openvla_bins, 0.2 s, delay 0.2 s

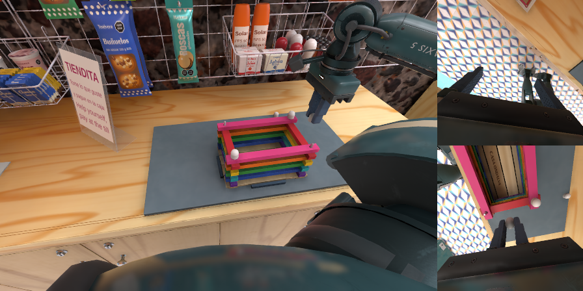R 245 -77 484, 1 68 73, -17 -72 67, 18. L -566 88 107, 0 70 71, 83 -40 39, 110. Base. Head -34 46. Camera 474, 0 -70 -71

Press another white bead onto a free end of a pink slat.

127 135 122 128 128 128 1 128 128 128 128 128 128 255 128 128 128 128 128
